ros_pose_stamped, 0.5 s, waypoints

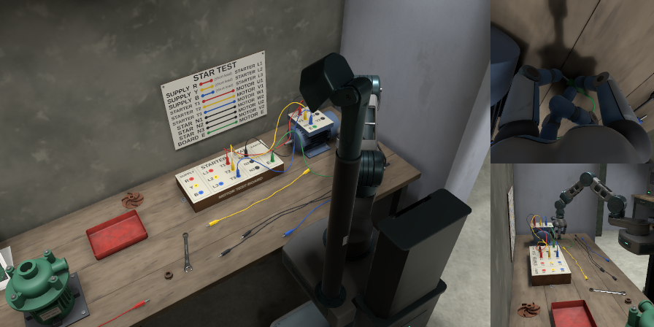R 515 -389 778, 2 -1 -100, -97 23 -2, 0, tips 0 -38 158, 19 0 158, 0 -24 98, -2 0 151. Base. Camera -532 624 2006, 67 -32 -67, -49 -87 -7
pose: {position: {x: 0.5149, y: -0.3894, z: 0.7780}, orientation: {x: -0.621, y: 0.784, z: -0.009, w: 0.003}}
gripper: {position: 0.0000}
thumb: {thumb_x: 0.0000, thumb_y: -0.0378, thumb_z: 0.1581}
index: {index_x: 0.0190, index_y: 0.0000, index_z: 0.1578}
middle: {middle_x: 0.0000, middle_y: -0.0237, middle_z: 0.0981}
ring: {ring_x: -0.0021, ring_y: 0.0000, ring_z: 0.1507}
base: {forward: 0.0000, left: 0.0000, turn_left: 0.000}

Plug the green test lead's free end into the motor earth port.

pose: {position: {x: 0.5133, y: -0.3888, z: 0.7746}, orientation: {x: -0.620, y: 0.785, z: -0.005, w: 0.003}}
thumb: {thumb_x: 0.0000, thumb_y: -0.0277, thumb_z: 0.1546}
index: {index_x: 0.0239, index_y: 0.0000, index_z: 0.1584}
middle: {middle_x: 0.0000, middle_y: -0.0239, middle_z: 0.0979}
ring: {ring_x: -0.0196, ring_y: 0.0000, ring_z: 0.1540}
